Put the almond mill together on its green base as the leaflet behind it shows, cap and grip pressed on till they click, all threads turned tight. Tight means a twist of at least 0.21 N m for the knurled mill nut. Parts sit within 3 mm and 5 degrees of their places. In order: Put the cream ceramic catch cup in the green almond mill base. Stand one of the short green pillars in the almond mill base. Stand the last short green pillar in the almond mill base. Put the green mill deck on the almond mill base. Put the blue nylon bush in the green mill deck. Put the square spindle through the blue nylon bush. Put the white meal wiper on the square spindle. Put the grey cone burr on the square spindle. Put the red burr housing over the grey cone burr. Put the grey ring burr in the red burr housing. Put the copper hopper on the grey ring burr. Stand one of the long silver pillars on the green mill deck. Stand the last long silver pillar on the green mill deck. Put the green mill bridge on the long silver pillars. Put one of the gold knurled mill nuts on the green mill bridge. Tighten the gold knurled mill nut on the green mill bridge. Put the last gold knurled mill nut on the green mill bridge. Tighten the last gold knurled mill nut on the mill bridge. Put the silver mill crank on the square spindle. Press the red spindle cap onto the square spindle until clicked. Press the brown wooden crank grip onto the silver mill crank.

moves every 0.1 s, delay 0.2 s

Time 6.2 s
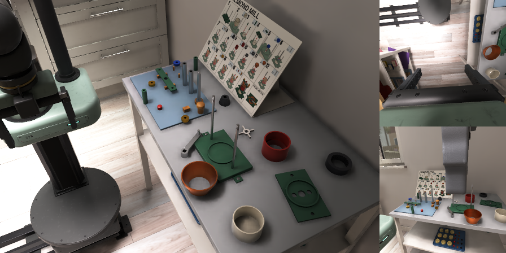C546 R422620363500600500590500543110e373543436

hold
B500500503
B500500512
B500500524
B500500535
B500500545
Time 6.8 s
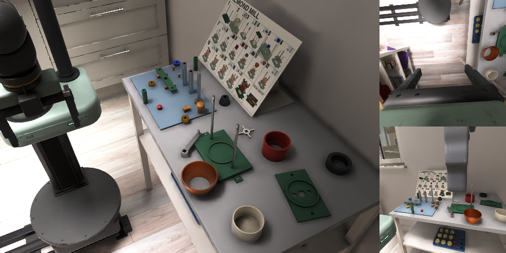C546 R425620365500600500589500546110e374543437

B500500554
B500500562
B500500568
B500500573
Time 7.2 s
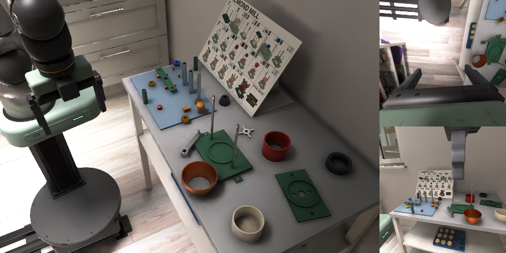C546 R440620377500600500580500560110e377543440

B500500575
B500500576
B500500575
B500500572
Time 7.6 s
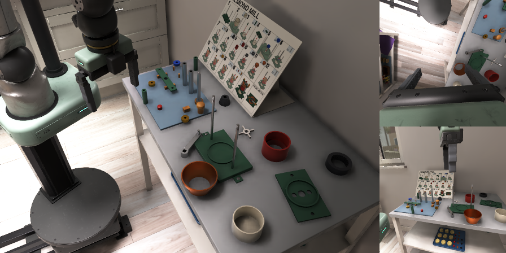C546 R457620398500600500564500577110e381543445

B500500567
B500500560
B500500552
B500500544
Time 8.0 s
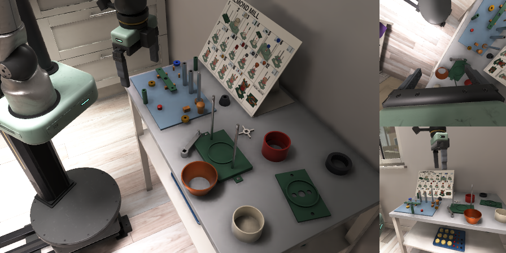C546 R468620420500600500546500589110e384543450

B500500534
B500500522
B500500510
hold
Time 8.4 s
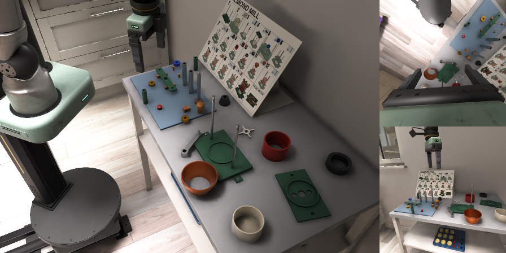C546 R471620432500600500537500593110e385543453

hold
R503502496500499499500 B500500500
R507504491499499498488
R514512481499498497500
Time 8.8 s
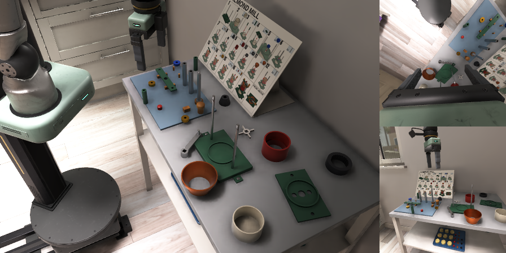C546 R472620432501600500536500593110e385543453

R521520472498496495500
R527527464498495493500
R529529462498494492500
R530530460497494492500
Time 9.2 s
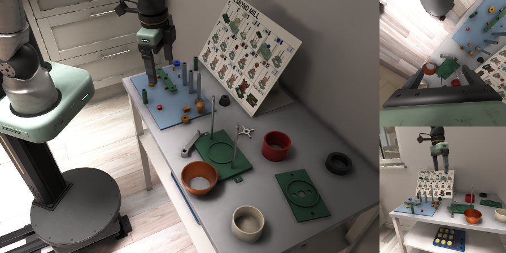C546 R481628421508600498531500595098e394545449

R530531461497494492500
R530530461498494492500
R530530461498494492500
R530530461498494492500
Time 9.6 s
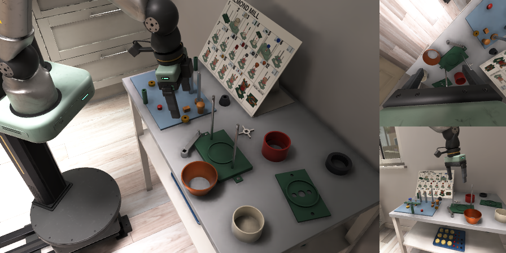C546 R494642403519598496521500598098e407551441

R530530461498494491500
R530531460499494491500
R530530461499494492500
R531530461499495492500
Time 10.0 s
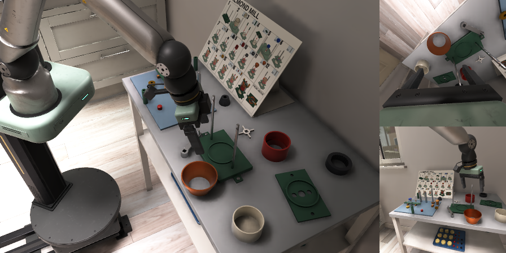C546 R507655386531595496512500599098e418560429

R530530462499495491500
R530530462499494491500
R530530462500494491500
R529529463500494492500
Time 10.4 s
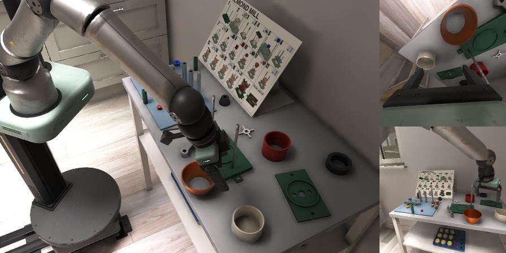C546 R520669369542591498504500600098e427576412

R526527466500495492500
R519523476500496494500
R512519484500498496500
R507511493
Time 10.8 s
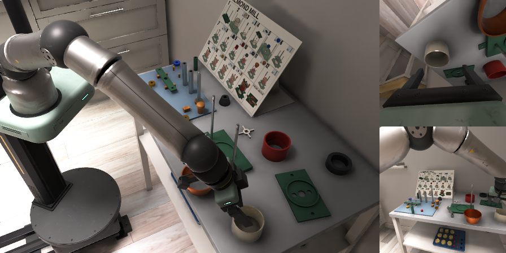C546 R531681355551586503496499600098e432595399

R503506498
R501502500
hold
hold
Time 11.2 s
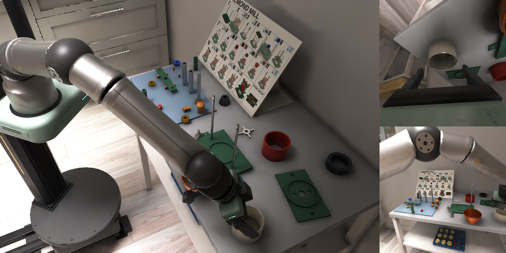C546 R533684353553585503495500600098e433599397

hold
hold
R499505500
R499510501
R499516501
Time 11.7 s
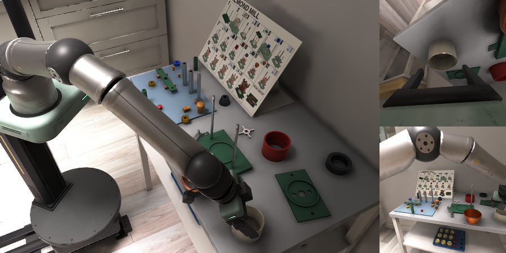C546 R533685353553585503495500600098e433600397

R500518500
R500514499
R500508500
hold
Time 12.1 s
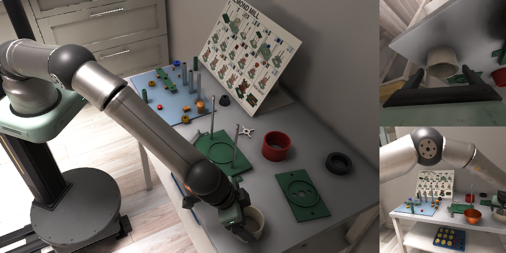C546 R533692353553585503495500600098e433603396

hold
R500500500500500500460
R500500500500500500460
R500500500500500500460
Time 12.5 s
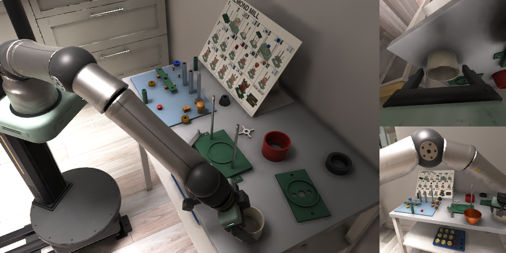C546 R533693353553585503495500600079e433604396

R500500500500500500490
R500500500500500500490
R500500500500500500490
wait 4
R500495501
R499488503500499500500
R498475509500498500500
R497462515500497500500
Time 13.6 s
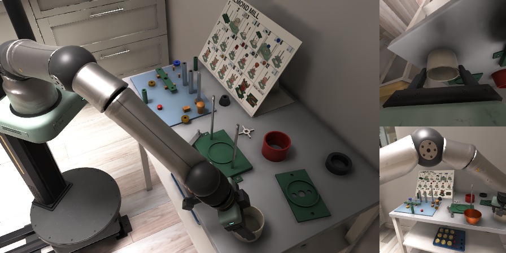C546 R532690354553585503495500600079e433602396

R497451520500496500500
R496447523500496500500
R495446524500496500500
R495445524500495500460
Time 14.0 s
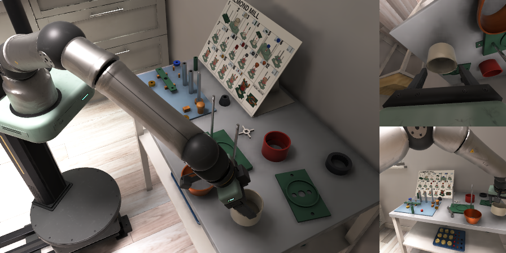C546 R531671362553585505490500599072e428587402

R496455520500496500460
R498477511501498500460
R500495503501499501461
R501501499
